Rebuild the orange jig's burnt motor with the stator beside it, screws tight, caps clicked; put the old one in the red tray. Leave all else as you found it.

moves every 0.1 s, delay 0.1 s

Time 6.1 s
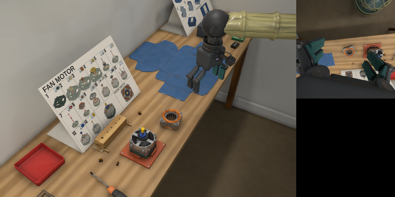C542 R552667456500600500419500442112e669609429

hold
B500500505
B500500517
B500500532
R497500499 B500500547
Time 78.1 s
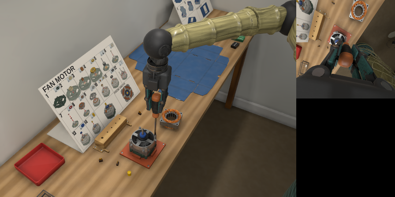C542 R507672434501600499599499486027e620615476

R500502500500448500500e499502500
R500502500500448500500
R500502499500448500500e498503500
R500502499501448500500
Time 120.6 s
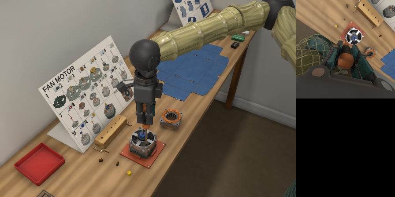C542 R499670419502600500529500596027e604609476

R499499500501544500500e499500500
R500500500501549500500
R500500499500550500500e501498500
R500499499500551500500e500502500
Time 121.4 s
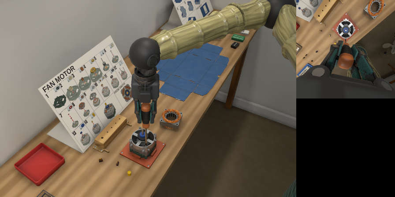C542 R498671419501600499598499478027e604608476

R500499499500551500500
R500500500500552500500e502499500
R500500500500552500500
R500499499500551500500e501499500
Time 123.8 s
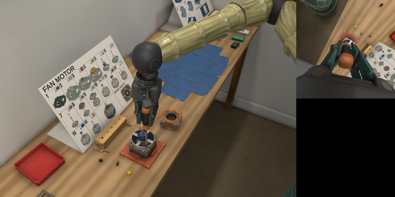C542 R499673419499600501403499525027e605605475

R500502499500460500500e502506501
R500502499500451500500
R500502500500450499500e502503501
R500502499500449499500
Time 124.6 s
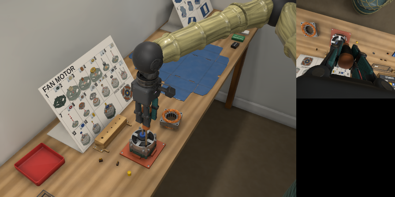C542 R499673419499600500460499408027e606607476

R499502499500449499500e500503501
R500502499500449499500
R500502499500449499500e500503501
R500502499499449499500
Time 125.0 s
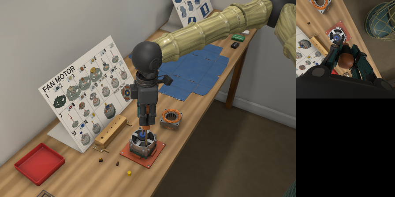C542 R499673419499600500535500406027e605607476

R500502500499449499500e498503500
R500502499500449499500
R500502499500449500500e498504500
R500502499500449499500
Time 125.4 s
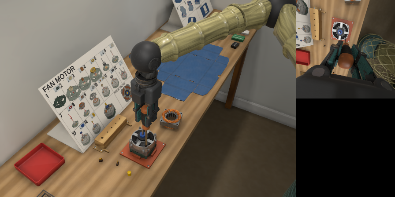C542 R499673419500600500590499456027e604608476

R500502500499449499500e498503500
R500502500499449499500
R500502499500449499500e499504501
R500502499500449499500
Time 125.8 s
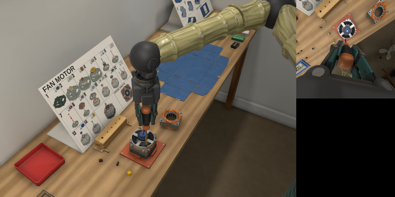C542 R499673419501600500595499530027e604609476

R500502499500449499500
R501502500499449499500e500502500
R501502500500449500500
R501502500500450499500e499504500
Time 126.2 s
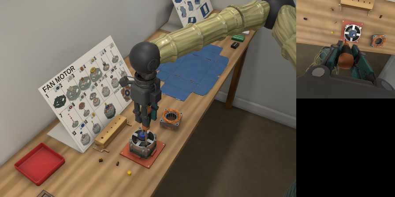C542 R499673419501600501549499587027e604609476

R500498499500464499500
R500492499
R500490500500509499500
R500494500500528500500e501497500
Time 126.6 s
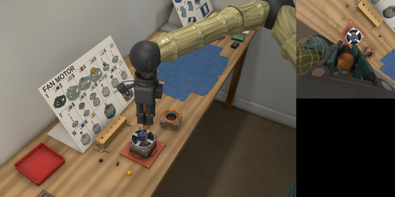C542 R499671419502600501526498597027e603608476

R499499499500541500500e502500501
R499500499500548500500
R500500500500551500500e501498500
R500499499500551500500
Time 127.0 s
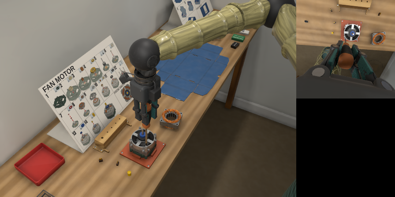C542 R499671419502600500581498558027e604607476

R500499499500552501500e502500500
R500499500500551500500
R500500500500551500500e501501500
R500499500500552500500
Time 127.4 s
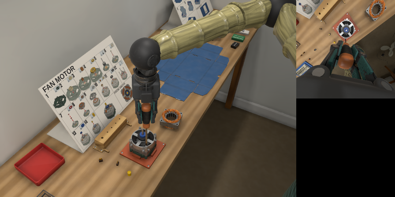C542 R499670419501600499599499485027e604607476

R500500499500552500500e502499500
R500499499500551500500
R500500499500552500500e502498500
R500500500500552500500
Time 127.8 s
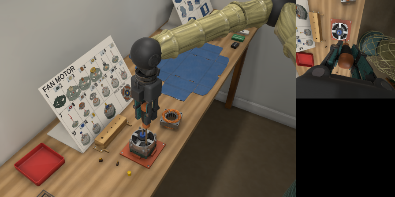C542 R499670419500600498559499419027e605606476

R500500500500550500500e501500500
R500499499500549500500
R500499499500549500500e501498500
R500499499500550500500
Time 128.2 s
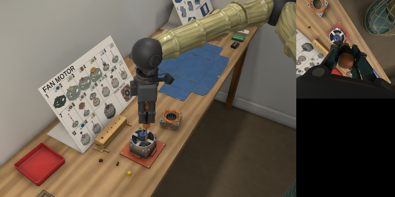C542 R499671419499600499488499401027e606605476

R500499499500550500500e500499500
R500500499500549500500
R500501499500549500500e499500500
R500499499500549500500
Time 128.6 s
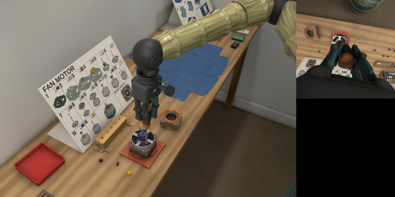C542 R499671419499600500423499436027e606605475

R500499499500549500500e500497500
R500499499500549500500
R500500499500550500500e499499500
R500499499500544500500
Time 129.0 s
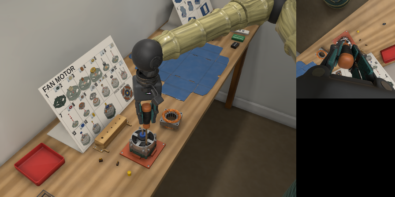C542 R499671419499600501400499505027e605603475

R500500500500525500500
hold
hold
R500502499
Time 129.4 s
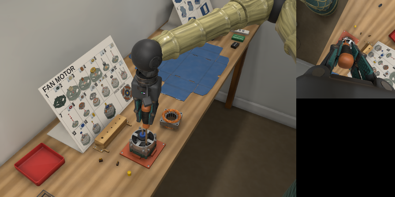C542 R499671419500600501404499527027e605603475

R500505499500500501500
R500507499
R500506499500497500500
R500503499500479500500e499504500
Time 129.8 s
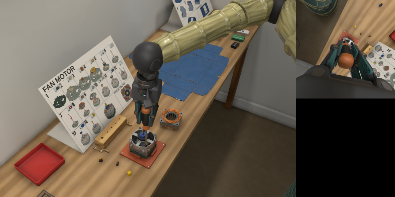C542 R499673419499600501403499525027e605604475

R500502500500460500500
R500502500500451500500e501505500
R500502500500449500500
R500502500500449500500e501504500
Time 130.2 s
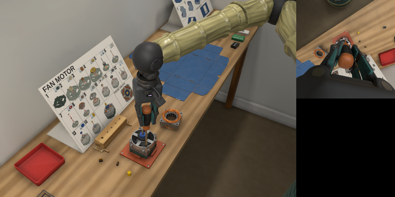C542 R499673419499600501408499460027e605605475

R500502500500450500500
R500502499501449500500e499504500
R499502499501449500500
R499502500500449500500e499504500
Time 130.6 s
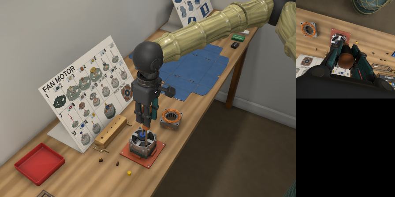C542 R499673419499600500460500408027e605605475

R499502500500449500500
R500502499500450500500e499503500
R500502499500449500500
R499502499500449500500e501503501
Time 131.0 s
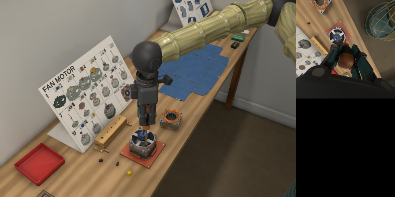C542 R499673419500600499535500406027e605606476

R499502500500449500500
R499502500499449500500e499504500
R500502499499450500500
R500502499500449500500e498504500
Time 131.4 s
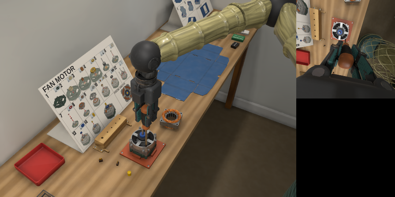C542 R499673419501600499590499456027e604607476

R500502499500449500500
R500502499500450500500e499503500
R500502499499449500500
R500502500499449500500e498503499
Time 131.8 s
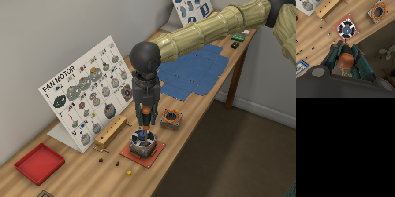C542 R499673419501600500595499530027e604607476

R500502499500449499500
R500502499500449500500e500502500
R500502500500449500500e500505500
R500502500499450499500
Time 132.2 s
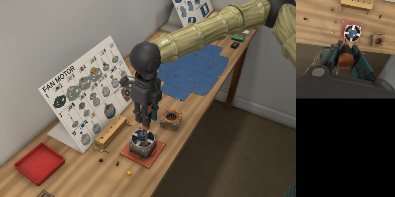C542 R499673419501600502549498587027e604608476

R500497500499464499500
R500492499
R500490499500509500500e501498500
R500494499500528500500
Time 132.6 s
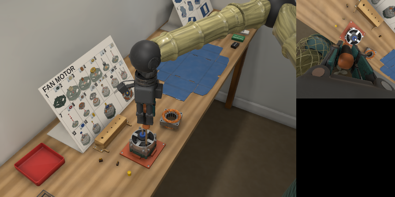C542 R499670419501600501526499597027e604607476

R500499500500541500500e500500500
R499500500500548500500
R499500499500551500500e499500500
R500499499500551500500
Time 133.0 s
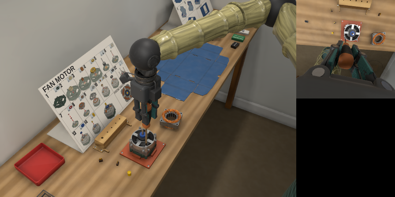C542 R499670419502600500581499558027e604607476

R500500499500551500500e501499500
R500499500500551500500
R500500500500552500500e502498500
R500499500500552501500
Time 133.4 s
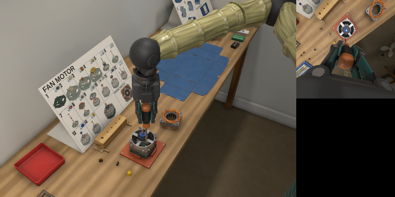C542 R499670419501600499599499485027e604606475

R500499499500552501500e502501500
R500499499500552500500
R500500500500551500500
R500500500500551500500e502499500
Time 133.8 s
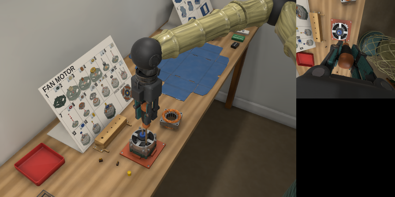C542 R499670419500600499559499419027e605604475

R500499499499550500500
R500500499499550500500e501499500
R500499499500549500500
R500500499500550500500e500500500
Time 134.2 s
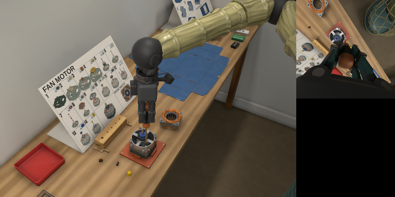C542 R499670419499600499488499401027e606604475

R500499499500550500500
R500500499500549500500
R500500499500549500500e500498500
R500499499500550500500
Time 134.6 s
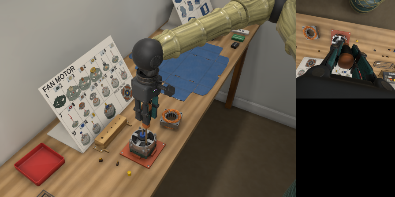C542 R499670419499600500424499435027e605603475

R500499499500550500500e499499500
R500499499500549501500
R500500499500549501500e500499500
R500500499500543500500
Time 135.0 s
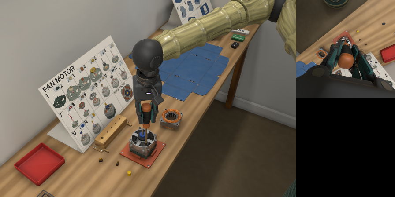C542 R499670419499600502400498505027e605602475

R500500500500525500500
hold
R500499499
R500499499500500500500
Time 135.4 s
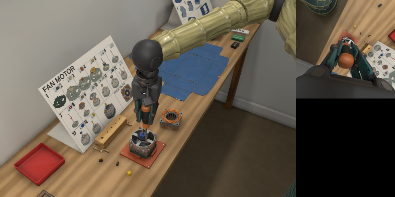C542 R499671419499600502404498527027e605602475

R500500499
R500502499
R500505500499500500500
R500506500
R500506500500494500500
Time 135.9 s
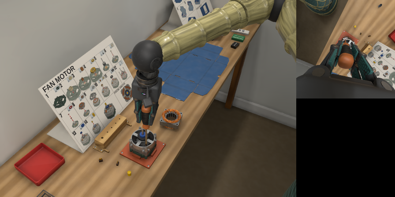C542 R499672419499600501404499527027e605602475

R500503499500475500500e499505500
R500502499500458500500
R500502499500450500500e501503500
R500502500500449500500e501504500
